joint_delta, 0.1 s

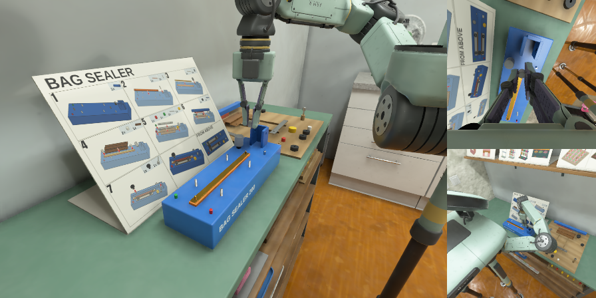R joints 78 111 -64 132 -57 94 136, 532 -22 146, 0 -1 -100, -97 -25 0, 11. Torso joints 607. Base. Camera 323 460 323, 46 -77 -45, -86 -51 0

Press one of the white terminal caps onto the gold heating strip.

R441481479529477480565489 B500500500
